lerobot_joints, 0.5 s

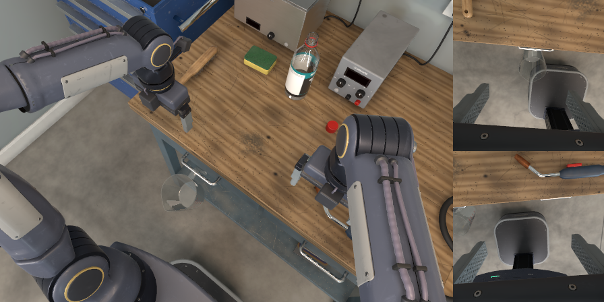R joints -25 22 4 87 -19 82 33, 435 -93 1103, 0 0 -100, 0 -100 0, 110. L joints -1 10 -2 100 -21 70 6, 416 285 1042, 1 0 -100, 0 -100 0, 101. Torso joints 506. Camera 186 -63 1683, 33 26 -90, 62 -78 0
{"right_j1.pos": -24.7, "right_j2.pos": 21.7, "right_j3.pos": 3.7, "right_j4.pos": 86.7, "right_j5.pos": -19.1, "right_j6.pos": 82.0, "right_j7.pos": 32.7, "right_grip.pos": 100, "left_j1.pos": -0.7, "left_j2.pos": 9.9, "left_j3.pos": -2.0, "left_j4.pos": 100.3, "left_j5.pos": -20.8, "left_j6.pos": 69.6, "left_j7.pos": 5.8, "left_grip.pos": 91, "t1.pos": 506.3}

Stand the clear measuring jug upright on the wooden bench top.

{"right_j1.pos": -24.6, "right_j2.pos": 21.8, "right_j3.pos": 3.7, "right_j4.pos": 86.7, "right_j5.pos": -19.1, "right_j6.pos": 81.9, "right_j7.pos": 32.6, "right_grip.pos": 100, "left_j1.pos": 5.4, "left_j2.pos": 10.0, "left_j3.pos": -6.1, "left_j4.pos": 118.9, "left_j5.pos": -23.6, "left_j6.pos": 42.2, "left_j7.pos": 3.7, "left_grip.pos": 46, "t1.pos": 506.3}
